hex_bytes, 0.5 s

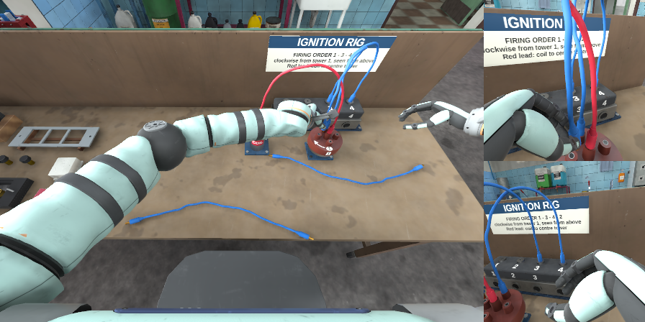R 455 391 382, -76 64 11, 14 0 99, 22, tips 13 22 104, 18 57 105, 3 57 105. L 249 439 419, 71 70 0, -1 0 -100, 6, tips 12 -29 104, 18 -50 106, 4 -46 105. Base. Head 0 52. Camera 586, 0 84 54, 100 0 0

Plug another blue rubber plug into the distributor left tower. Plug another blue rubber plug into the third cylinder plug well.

800800800800800800B888008008008008008008008008007C67F28347EA5B5875FFF800800800800800800800800800800800800800800
